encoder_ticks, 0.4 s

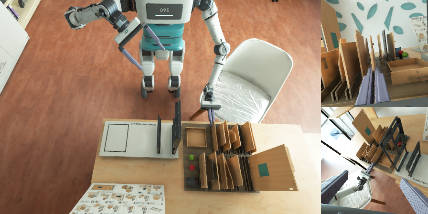R joints 99 48 -65 104 104 -71 -131, 505 -72 501, 38 65 -66, 35 -76 -55, 128. L joints 33 34 -72 52 -91 -44 -21, 673 324 54, 100 -4 0, -4 -100 0, 4. Torso joints 380. Base. Camera 1059 -42 1108, -44 2 -90, 1 100 2
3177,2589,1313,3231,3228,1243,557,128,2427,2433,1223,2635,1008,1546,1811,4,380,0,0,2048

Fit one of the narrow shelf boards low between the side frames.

3177,2590,1313,3232,3228,1243,557,128,2423,2454,1237,2681,1029,1557,1777,0,380,0,0,2048
